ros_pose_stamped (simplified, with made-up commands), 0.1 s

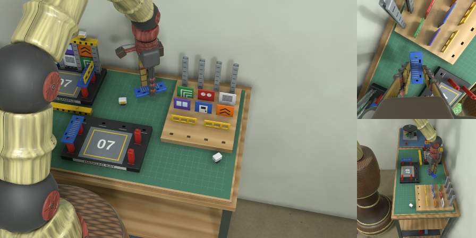R 657 -95 116, 1 0 -100, -87 -49 -1, 35. Base. Camera -283 -338 1094, 64 10 -76, 16 -99 1
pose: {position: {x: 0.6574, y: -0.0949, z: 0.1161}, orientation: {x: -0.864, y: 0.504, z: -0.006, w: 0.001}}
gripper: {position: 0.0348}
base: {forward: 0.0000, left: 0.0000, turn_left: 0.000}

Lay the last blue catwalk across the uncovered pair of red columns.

pose: {position: {x: 0.6239, y: -0.0936, z: 0.1219}, orientation: {x: -0.905, y: 0.426, z: -0.001, w: 0.001}}
gripper: {position: 0.0240}
base: {forward: 0.0001, left: 0.0000, turn_left: 0.000}
